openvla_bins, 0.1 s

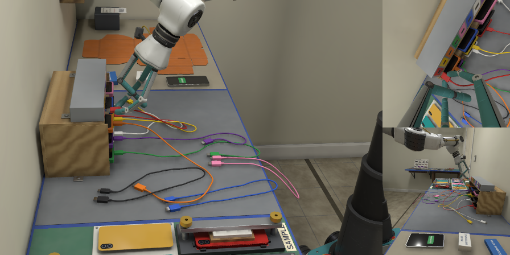R -180 -49 1188, -56 74 37, 82 43 38, 39, tips 0 53 155, 12 2 199, -12 2 199. Base. Camera 1596, 5 -86 -50

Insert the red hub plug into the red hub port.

127 128 128 127 129 128 35 128 128 128 128 128 128 128 128 128 128 128 128
